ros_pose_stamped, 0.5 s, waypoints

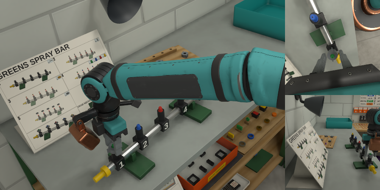R 489 276 119, -1 4 -100, -99 -13 0, 42. Base. Camera -133 446 782, 72 -33 -61, -49 -87 -10
pose: {position: {x: 0.4887, y: 0.2763, z: 0.1189}, orientation: {x: -0.752, y: 0.659, z: 0.018, w: 0.013}}
gripper: {position: 0.0416}
base: {forward: 0.0000, left: 0.0000, turn_left: 0.000}

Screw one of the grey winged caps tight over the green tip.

pose: {position: {x: 0.4894, y: 0.2773, z: 0.1196}, orientation: {x: -0.752, y: 0.660, z: -0.003, w: 0.000}}
gripper: {position: 0.0256}
base: {forward: -0.0001, left: 0.0001, turn_left: 0.000}
